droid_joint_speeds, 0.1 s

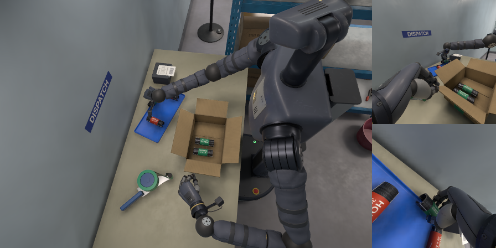R joints 40 10 -42 60 -9 -79 49, 644 -211 56, -13 -31 -94, 93 -36 -1, 31, tips 17 25 124, 22 71 125, 4 71 126, -13 65 121, -27 67 110. L joints -30 48 20 116 113 -58 -36, 354 265 213, -5 -67 -74, -82 46 -35, 0, tips 15 -41 124, 21 -51 126, 4 -49 124, -12 -51 122, -28 -53 110. Torso joints 775. Base. Camera 303 437 1164, 11 -41 -91, -99 -11 -7

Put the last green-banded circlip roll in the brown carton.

[-0.01, 0.01, 0.00, 0.02, 0.00, -0.01, 0.00, 0.84, 0.000, 0.000, 0.000, 0.000, 0.000, 0.000, 0.000, 0.000, 0.000, 0.000, 0.000, 0.000, 0.000, 0.000, 0.000, -0.01, 0.00, 0.01, 0.01, 0.00, 0.00, 0.00, 1.00, 0.000, 0.000, 0.000, 0.000, 0.000, 0.000, 0.000, 0.000, 0.000, 0.000, 0.000, 0.000, 0.000, 0.000, 0.000, 0.000, 0.000, 0.000, 0.00]
